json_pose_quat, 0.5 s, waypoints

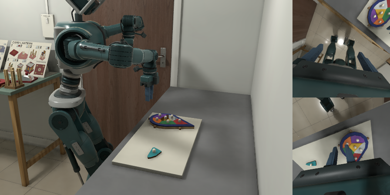R 387 -183 159, 0 0 -100, 47 88 0, 24. L 283 58 301, 0 0 -100, 0 -100 0, 110. Base. Camera 319 -1470 607, 4 94 -33, 100 -4 2
{"right": {"position": [0.387, -0.183, 0.159], "rotation": [0.001, -0.242, -0.970, 0.002], "gripper": 0.024}, "left": {"position": [0.283, 0.058, 0.301], "rotation": [0.000, 1.000, 0.000, 0.000], "gripper": 0.110}, "base": [0.000, 0.000, 0.000]}

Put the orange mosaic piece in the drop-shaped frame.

{"done": true}
